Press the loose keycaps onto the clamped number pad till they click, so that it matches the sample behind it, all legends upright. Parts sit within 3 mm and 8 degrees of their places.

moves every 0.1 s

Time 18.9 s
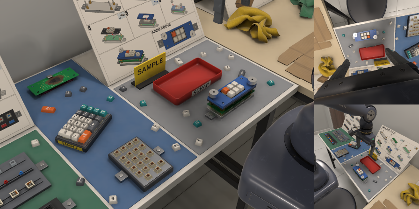C542 R545605450500600500434500425110e581507384

R500500500500500500460
R499500500500500500460
R497500500500501500460
R490504499501504501460
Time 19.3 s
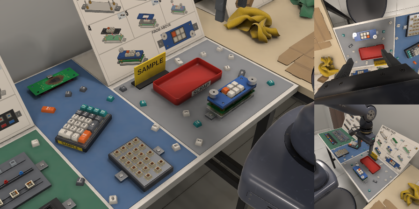C542 R544605450500600501433500426083e580507384

R480510498501507501460
R470521496501510501460
R460532496502512502460
R456541496502513502468
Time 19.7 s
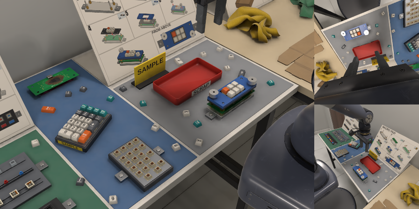C542 R530616448498600503422500437047e574509390

R454546495502515502500
R454548495503515502500
R455548495503515502500
R455549495503515502500
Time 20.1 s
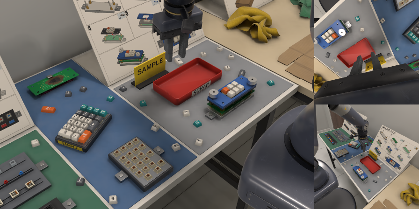C542 R510637446498600507410501457028e556516402

R456548495503514502500
R461545495503512502500
R468542496502510502500
R478534498502507502500
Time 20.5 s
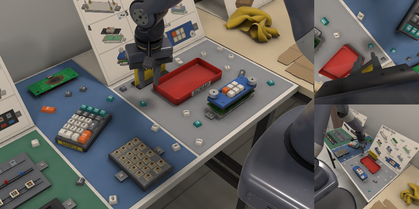C542 R494656444498599511404501473028e537529409

R486525499501505501500
R493515499
R498508500
R500502500
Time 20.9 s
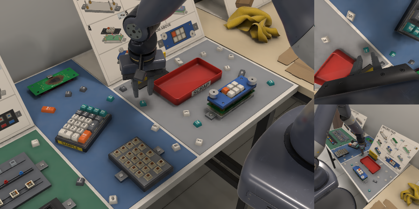C542 R491662444498599511403501476028e531534411

R501500500
hold
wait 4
R502499500
hold
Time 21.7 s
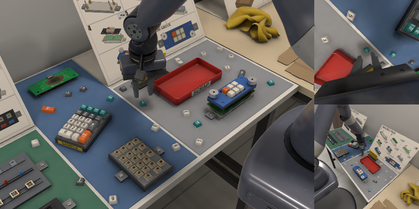C542 R491662444498599511403500476028e531534411

hold
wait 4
R500504500500501501497
R499509501
R499512501501501500497
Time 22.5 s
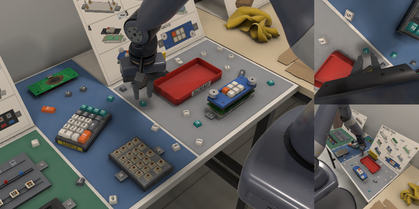C542 R490665445497599512403500477022e530536411

R500511501
R500508500500500500497
R501504500
R501501500500500500497
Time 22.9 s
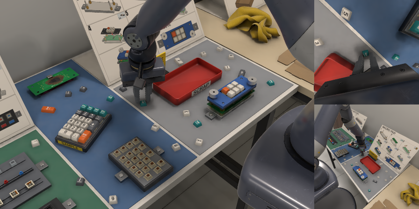C542 R490668445497599512403500477016e528538412

hold
R500499500500500501497
hold
R501499500500500500500
hold
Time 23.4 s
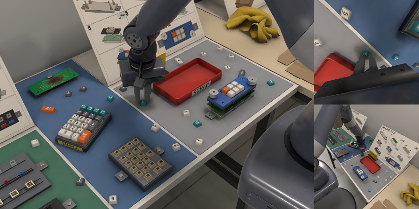C542 R490668445497599512403500477015e528538413

hold
R501497500500500500496
R501493500500501500500
R500485497500502500500
R499478491500505500500
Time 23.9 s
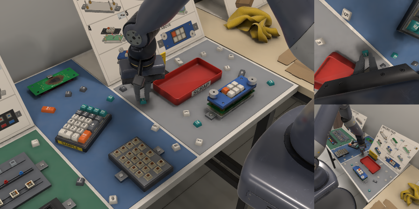C542 R490665444497599512402500478015e529536411

R496476478500513500500
R494479465500522500500
R490486451500530500500
R488494442500536500500
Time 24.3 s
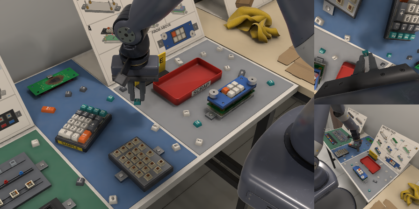C542 R487657430501599513400500509015e530530400

R488498439500538500500
R488499439500537500500
R490500447499532501500
R491500456499528501500
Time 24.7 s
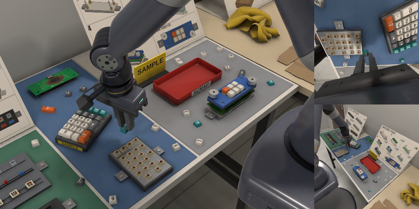C542 R481656404507599510419500559015e525530387

R494499470500520500500
R497500481500512500500
R499500491499506500500
R501499498499502500505
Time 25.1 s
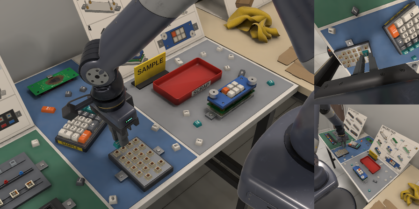C542 R479656394509599508433500574015e524531382

R501499500
hold
hold
hold
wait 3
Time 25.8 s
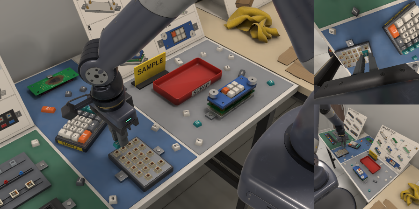C542 R479656394509599508433500574015e524531382

R500502501
R499504501
R498505500
R498505500
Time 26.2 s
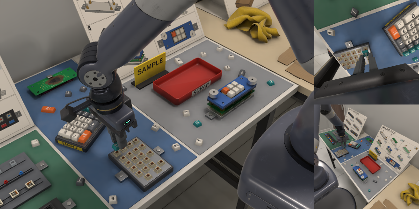C542 R478658394510599508433500574015e522532382

R500505500
R501505500500500501500
R501505500
R501504500
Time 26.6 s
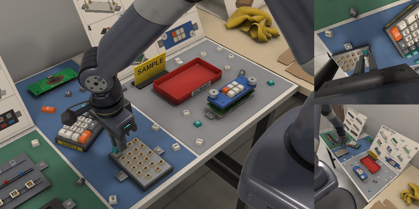C542 R478661394509599508433500574015e521534382

R501503500
hold
hold
R501500500
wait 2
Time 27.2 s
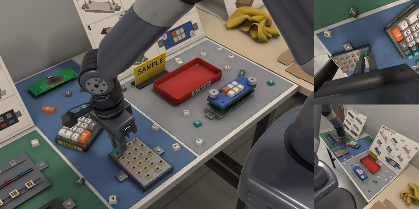C542 R478662394509599508433500574015e520534382

R501499500500500500510
hold
hold
hold
R501499501
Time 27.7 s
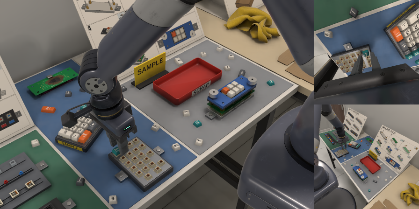C542 R478662394509599508433500574025e520534382

R500495501499500503500
R500492501498500506500
R501493501498500505500
hold
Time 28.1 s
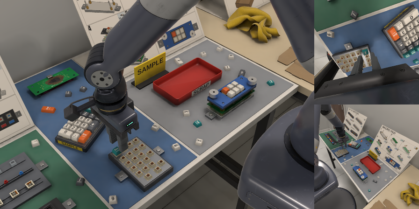C542 R478659394503600506433498574025e523532383

hold
hold
R493500503498500503500
R486501505497500506500
R490505505
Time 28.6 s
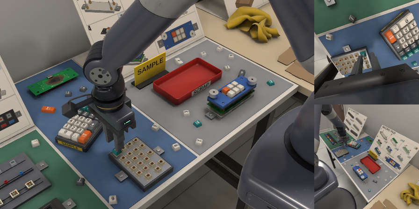C542 R474660396499600504433497575025e523532385

R497508502499500502500
R500509500
R502509500
R502509500
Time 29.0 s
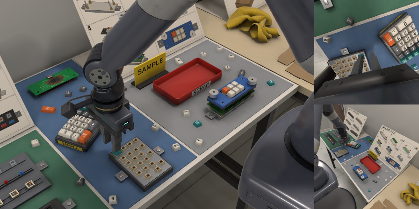C542 R473662396497600503433496574025e521534385

hold
hold
hold
hold
hold
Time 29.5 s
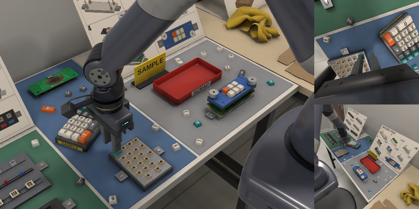C542 R473662396497600502433497574025e521534386

R501502500501500500504
R502496500
R504493502
R509492504500501500500
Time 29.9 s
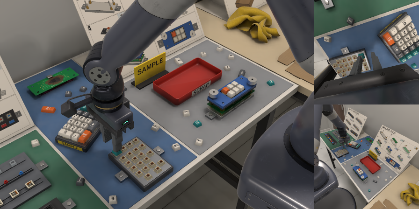C542 R474660396498600503433496574029e523533385

R519491509500502499500
R531489515501502498500
R544490522502503498500
R553493526502504497500
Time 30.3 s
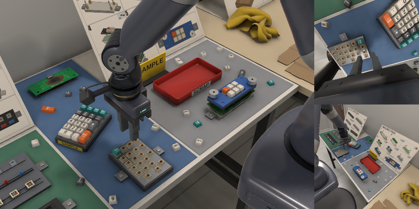C542 R486657402500600504436497577029e530527388

R556496527501504496500
R557498527501504496500
R555499527501504497500
R554500527502504496500
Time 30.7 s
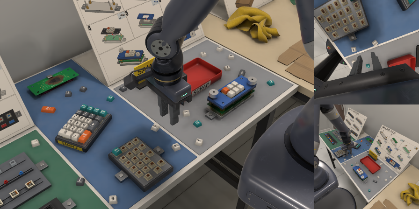C542 R510656414505600505441499580029e540521395

R548505523502503496500
R538510518501502497500
R526514512500502498500
R516515508
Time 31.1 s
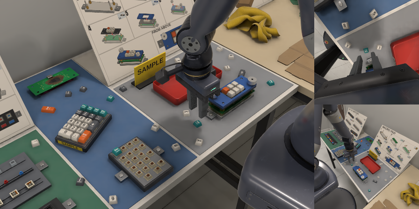C542 R527660422509599506444500583029e544522403

R508511504
R503506501
R501502500
R500500500501500500500
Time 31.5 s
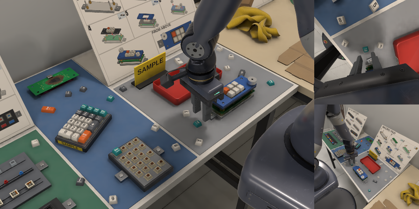C542 R529663423510599506444500583029e542524405

hold
R501500500
hold
hold
hold
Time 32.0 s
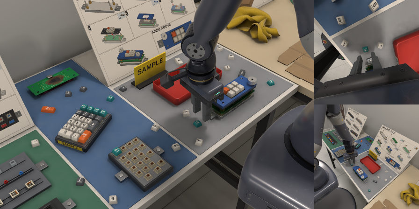C542 R529663423510599507444500583029e542524405

R500504500500501500497
R500509500500502500500
R501511500
R501511500500501500497
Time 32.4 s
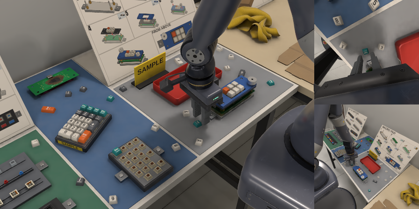C542 R529667423510599507446500584023e539526407

R501507500
R501504500500500500497
hold
R500500500500500500497
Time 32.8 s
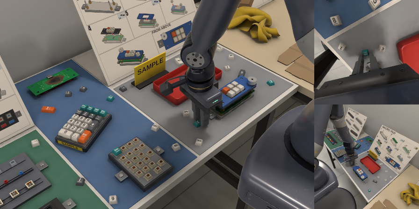C542 R529669423510599507446500584017e537528408

hold
R501500500500500500497
hold
R501500500500500500496
hold
R500499500500500500496
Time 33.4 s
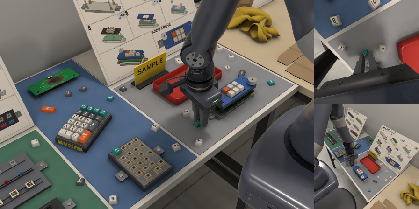C542 R529669423511599507446500584015e537528408

R501497500
R501494500
R499486499500498500500
R496479498500495500500
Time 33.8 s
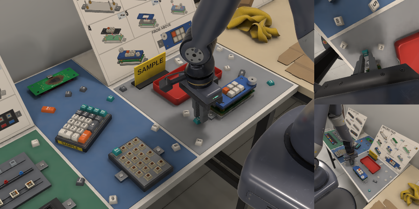C542 R528664423510599507444500583015e539526406

R488476495500487500500
R478477491499478500500
R468484486499469500500
R463492482500463500500
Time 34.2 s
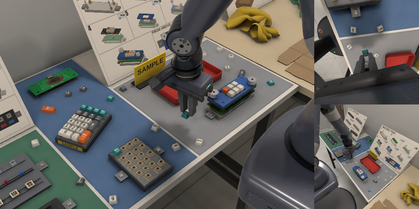C542 R517656418507599510417500556015e543521398

R459497480500460501500
R458499480499459501500
R458500479499458500500
R458500479500458500500
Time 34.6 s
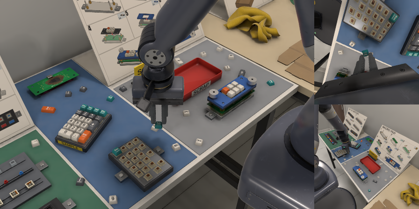C542 R499656409500599512400501497015e536523390

R459500479500459501500
R461500479499462501500
R466500481499466500500
R473500485499473500500
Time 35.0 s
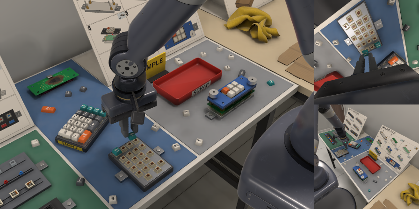C542 R482656400494599510416501445015e530526385

R483501490500482501500
R490502494500489501500
R496504498
R500506500500498500500
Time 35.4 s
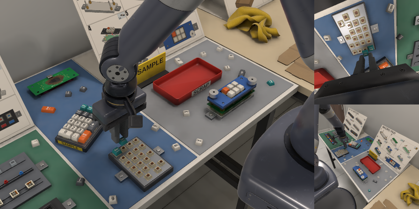C542 R478657398492599509425500434015e527528384

R501505501
R501503500
R501501500
hold
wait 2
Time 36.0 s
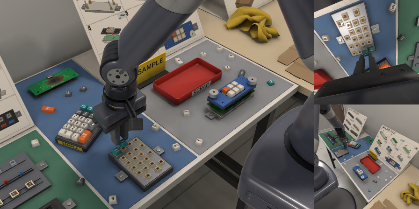C542 R478659398492599509425500433015e526529384

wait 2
R501502501500501500500
R502505501500502500500
R502505500
R501504500
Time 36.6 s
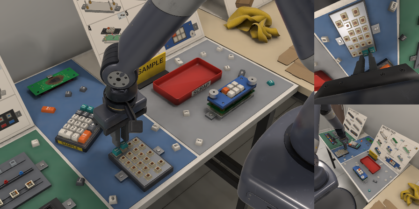C542 R478661398492599510424500435015e525530384

hold
R501502501
hold
R501500500
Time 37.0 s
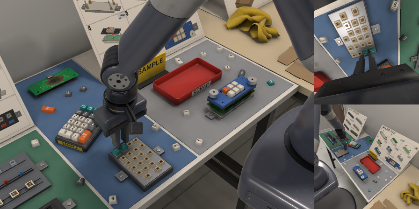C542 R478662398492599509424500435015e524531385

hold
hold
R501500500499500500510
hold
hold
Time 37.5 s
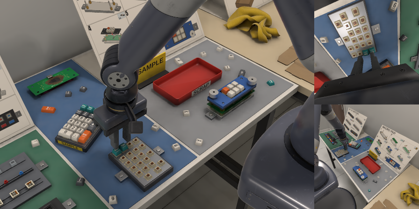C542 R478662398492599509424500435024e525531385

hold
R501498501500500499500
R502495501498500496500
R506494501496500494500
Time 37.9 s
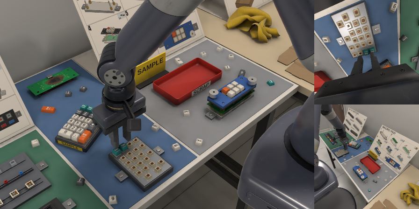C542 R478660398496600507424502435025e525531385

R514496502495501493500
R515501502496501495500
R509506502498500498500
R503509501
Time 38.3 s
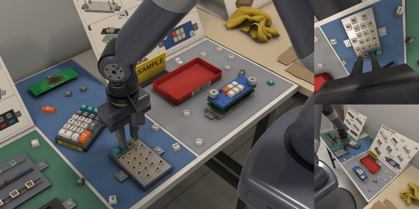C542 R483662399502600502424503435024e525531387

R501510500
R501510500
hold
hold
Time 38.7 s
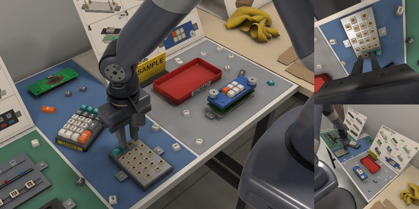C542 R483662399501600502424502435024e524531388

R501503500501500499504
R502496501
R504493502501501499500
R508491505500504500500
